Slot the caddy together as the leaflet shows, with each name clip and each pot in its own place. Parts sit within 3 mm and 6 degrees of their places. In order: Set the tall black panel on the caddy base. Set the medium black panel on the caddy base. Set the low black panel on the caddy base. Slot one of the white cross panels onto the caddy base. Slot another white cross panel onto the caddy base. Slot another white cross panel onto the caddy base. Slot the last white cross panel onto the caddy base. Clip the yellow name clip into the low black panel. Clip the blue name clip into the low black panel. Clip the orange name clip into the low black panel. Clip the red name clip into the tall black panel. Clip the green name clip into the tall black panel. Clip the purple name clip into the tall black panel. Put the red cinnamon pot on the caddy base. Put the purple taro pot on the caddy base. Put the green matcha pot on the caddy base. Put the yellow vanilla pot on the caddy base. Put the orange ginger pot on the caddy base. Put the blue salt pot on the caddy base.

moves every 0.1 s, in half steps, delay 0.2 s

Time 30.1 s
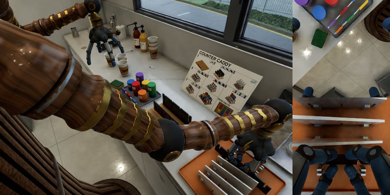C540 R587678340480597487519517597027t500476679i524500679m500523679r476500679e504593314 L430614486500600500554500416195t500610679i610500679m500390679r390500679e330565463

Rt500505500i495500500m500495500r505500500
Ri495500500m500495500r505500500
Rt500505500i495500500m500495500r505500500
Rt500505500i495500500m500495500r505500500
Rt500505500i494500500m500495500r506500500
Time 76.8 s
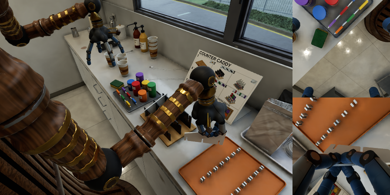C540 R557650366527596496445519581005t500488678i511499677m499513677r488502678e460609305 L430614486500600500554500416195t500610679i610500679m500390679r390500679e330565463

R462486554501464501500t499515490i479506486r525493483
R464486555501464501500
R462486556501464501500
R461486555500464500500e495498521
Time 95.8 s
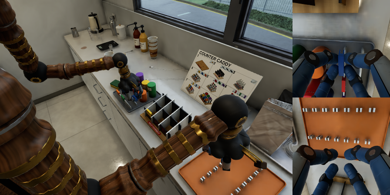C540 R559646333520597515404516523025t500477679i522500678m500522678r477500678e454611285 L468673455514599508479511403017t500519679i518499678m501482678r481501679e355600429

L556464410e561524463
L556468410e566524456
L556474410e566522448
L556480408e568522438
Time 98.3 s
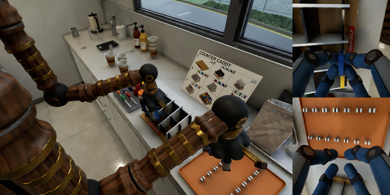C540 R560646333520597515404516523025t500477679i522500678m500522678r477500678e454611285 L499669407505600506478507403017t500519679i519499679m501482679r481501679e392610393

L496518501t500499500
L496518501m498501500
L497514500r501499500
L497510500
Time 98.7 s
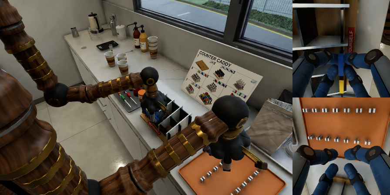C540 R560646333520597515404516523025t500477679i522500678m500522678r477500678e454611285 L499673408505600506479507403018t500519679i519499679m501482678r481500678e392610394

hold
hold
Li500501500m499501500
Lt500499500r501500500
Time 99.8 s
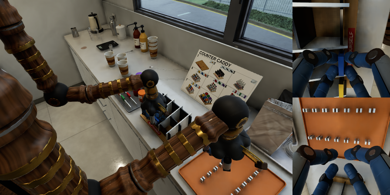C540 R560646333520597515404516523025t500477679i522500678m500522678r477500678e454611285 L499675408505600506479507403023t500522679i521499679m501479679r478501679e391610394

hold
L497496500
L497482500
L496468504
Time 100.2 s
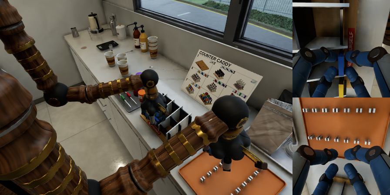C540 R560646333520597515404516523025t500477679i522500678m500522678r477500678e454611285 L499675408505600506479507403030t500525679i525500679m500475679r475500679e391610394

L479458522
L460456545
L445468567
L433486581e445492567
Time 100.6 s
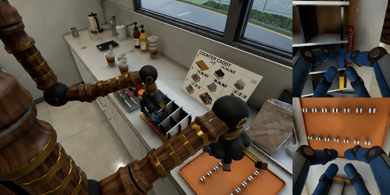C540 R560646333520597516404516523025t500477679i522500678m500522678r477500678e454611285 L498669409506600506478507403030t500525679i525500679m500475679r475500679e390610396

L430498586497500500500e439488572
L430504586e438484562
L428506585e440484553
L430508583499500501500e441482546
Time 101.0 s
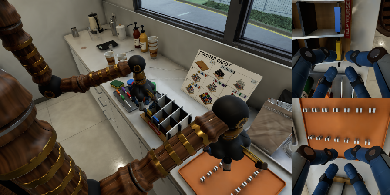C540 R560646333520597516404516523025t500477679i522500678m500522678r477500678e454611285 L484665426506600506478507403030t500525679i525500679m500475679r475500679e377609410

L431512582e445480537
L431514582e448478532
L431516582e449480528
L431516582e452480525
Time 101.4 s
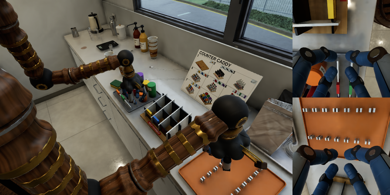C540 R559646333520597515404516523025t500477679i522500678m500522678r477500678e454611285 L469667444506600505478506403030t500525679i525500679m500475679r475500679e363604421

L433516581499500501500e457480524
L433516581e461480520
L433518581e462480518
L433518581e465480518
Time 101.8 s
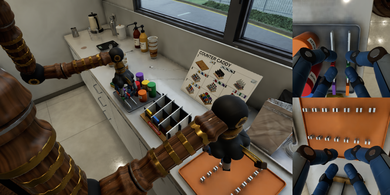C540 R559646333520597515404516523025t500477679i522500678m500522678r477500678e454611285 L454671463505600504478505403030t500525679i525500679m500475679r475500679e352600427

L439518572499500499500e472484517
L445516564e478486515
L458510549e487488512
L473506530
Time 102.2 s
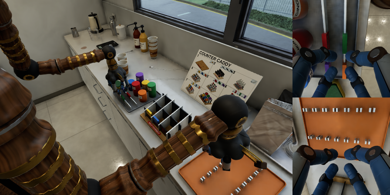C540 R559646333520597515404516523025t500477679i522500678m500522678r477500678e454611285 L440675480505600503478504402030t500525679i525500679m500475679r475500679e344595431

L487502512
hold
L500498497
hold
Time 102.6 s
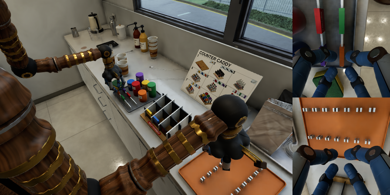C540 R559646333520597515404516523025t500477679i522500678m500522678r477500678e454610285 L433677488505600502478504402030t500525679i525500679m500475679r475500679e341593432

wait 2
L499498496
hold
L499498496
hold
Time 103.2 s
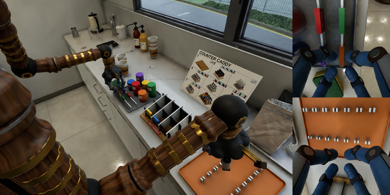C540 R559646333520597515404516523025t500477679i522500678m500522678r477500678e454610285 L433677488505600503478504402030t500525679i525500679m500475679r475500679e341593432

hold
L500498497
L500502497500498503500
L500518497
L501530499500500500500
L500530497
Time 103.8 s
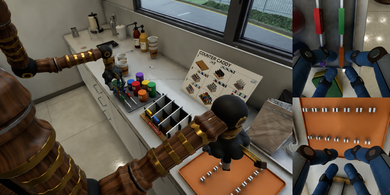C540 R559646333520597515404516523025t500477679i522500678m500522678r477500678e454610285 L433678488504600503479503402030t500525679i525500679m500475679r475500679e342594432

L500522497
L499510499
hold
hold
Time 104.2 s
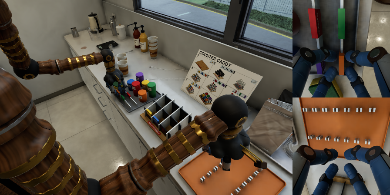C540 R559646333520597515404516523025t500477679i522500678m500522678r477500678e454610285 L433684488504600502479503402030t500525679i525500679m500475679r475500679e344595431

hold
Lt500495500i495500500m500505500r505500500
hold
Lt500495500i495500500m500506500r505500500
Lt500495500i495500500m500506500r505500500
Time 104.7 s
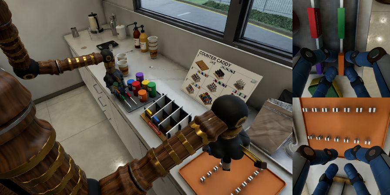C540 R559646333520597515404516523025t500477679i522500678m500522678r477500678e454610285 L433684488504600503479503402026t500523679i523500679m500477679r477500679e344595431

Lt500495500i495500500m500506500r505500500
Lt500499499i499500499m500503499r502500499
Lt500497497i495501497m499506496r505500497
hold
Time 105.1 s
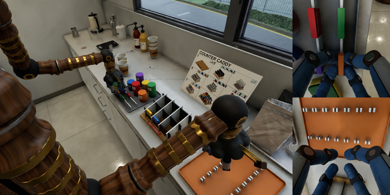C540 R559646333520597515404516523025t500477679i522500678m500522678r477500678e454610285 L433684488504600503479503402018t500519680i519499680m500481681r481500680e344595431

L500490497i496501498m499505497r504499498
L500472497m499504498e494494508
L506454489e494494508
L518440472e500498503
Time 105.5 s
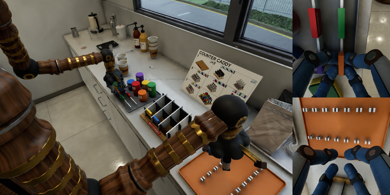C540 R559646333520597515404516523025t500477679i522500678m500522678r477500678e454610285 L433682488504600503479504402017t500519678i518499679m501482679r482501679e343594432

L535440452e509506498
L550448433e521512494
L560460420e532518490
L562468416t500497499i497502498m498504498r504497498e540520488
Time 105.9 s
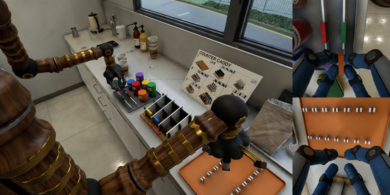C540 R559646333520597515404516523025t500477679i522500678m500522678r477500678e454611285 L439671481505600503479504402017t500519678i518499679m501482679r482501679e342594431

L562472416e544522486
L563476415e550522484
L563480415e555522480
L563480415e558522477
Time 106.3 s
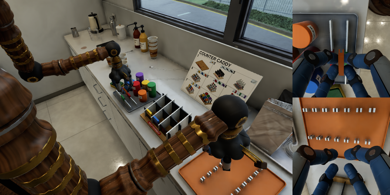C540 R559646333520597515404516523025t500477679i522500678m500522678r477500678e454611285 L453664463504600503479504402017t500518679i518499678m501482679r482501679e350598429

L563484415e561524471
L563486415e564524466
L565488414e567522460
L565490414e569522453
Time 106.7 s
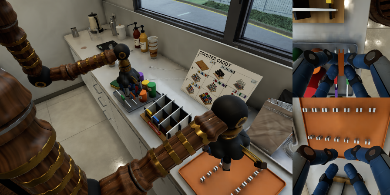C540 R559646333520597515404516523025t500477679i522500678m500522678r477500678e454611285 L469660442504600503479504402017t500518679i518499678m501482679r482501679e365605422

L563492415e569520445
L563494415e569518434
L563496415e570514425
L563498415
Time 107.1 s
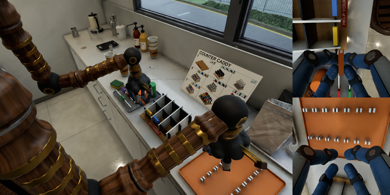C540 R560646333520597515404516523025t500477679i522500678m500522678r477500678e454611285 L482659426504600503479503402017t500518679i518499678m501482679r482500679e376608414

L562502413
L563508415
L560514420
L553522427
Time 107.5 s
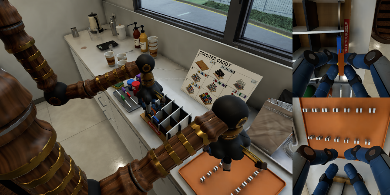C540 R560646333520597515404516523025t500477679i522500678m500522678r477500678e454610285 L497659407504600502479503402017t500518679i518499678m501482679r482500679e391610395

L539528445
L521530470e520494468
L509522489
hold
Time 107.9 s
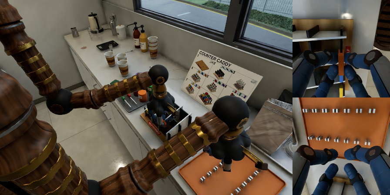C540 R560646333520597515404516523025t500477679i522500678m500522678r477500678e454610285 L508665393503600503479503402017t500518679i518499678m501482679r482500679e402609380

L496500501
L496500501
hold
hold
